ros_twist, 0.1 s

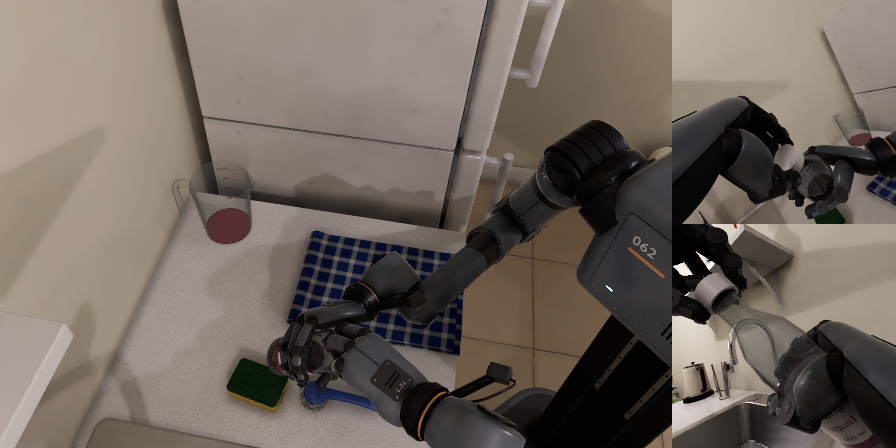R 558 -235 195, 72 59 -36, 67 -47 57, 13, tips 18 27 121, 25 61 121, 6 52 125, -14 60 119. L 517 -189 298, 2 -59 -81, -34 76 -56, 22, tips 17 -27 123, 25 -68 125, 6 -63 125, -14 -42 56. Camera 741 102 1021, -35 -52 -78, -83 56 0

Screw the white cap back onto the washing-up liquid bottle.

right_twist: {linear: {x: 0.000, y: 0.000, z: 0.000}, angular: {x: 0.00, y: 0.00, z: 0.00}}
right_gripper: {position: 0.000}
right_thumb: {thumb_x: 0.000, thumb_y: 0.000, thumb_z: 0.000}
right_index: {index_x: 0.000, index_y: 0.000, index_z: 0.000}
right_middle: {middle_x: 0.000, middle_y: 0.000, middle_z: 0.000}
right_ring: {ring_x: 0.000, ring_y: 0.000, ring_z: 0.000}
left_twist: {linear: {x: -0.027, y: -0.009, z: -0.008}, angular: {x: 0.00, y: 0.00, z: 0.00}}
left_gripper: {position: 0.007}
left_thumb: {thumb_x: 0.000, thumb_y: 0.000, thumb_z: 0.000}
left_index: {index_x: 0.000, index_y: 0.000, index_z: 0.000}
left_middle: {middle_x: 0.000, middle_y: 0.000, middle_z: 0.000}
left_ring: {ring_x: 0.000, ring_y: 0.000, ring_z: 0.000}
